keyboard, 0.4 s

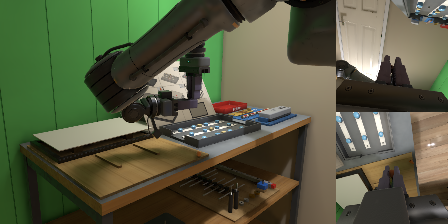R 85 159 940, 0 100 0, 62 0 -78, 12. L 80 186 938, 92 0 40, -40 0 92, 12. Base. Camera 342, 0 22 97, 100 0 0

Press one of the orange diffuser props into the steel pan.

R> x12 L> z12
